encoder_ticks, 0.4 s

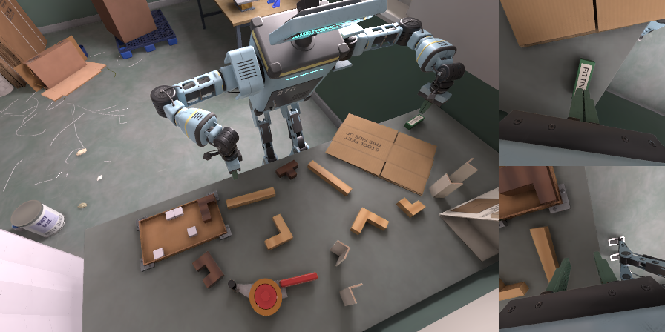R joints -17 94 40 125 89 -85 128, 373 -422 902, 0 -1 -100, -100 0 0, 44. L joints 115 91 -92 103 -92 85 -65, 396 552 893, 1 1 -100, -98 -21 -1, 1. Torso joints 395. Base. Camera 919 -500 1731, -54 15 -82, 36 93 -6
1852,3116,2506,3468,3063,1084,3500,44,3361,3085,1000,3224,1006,3020,1303,1,395,0,0,2048

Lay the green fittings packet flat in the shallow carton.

1852,3116,2506,3468,3063,1084,3500,44,3325,3082,980,3212,995,2965,1303,55,395,0,0,2048
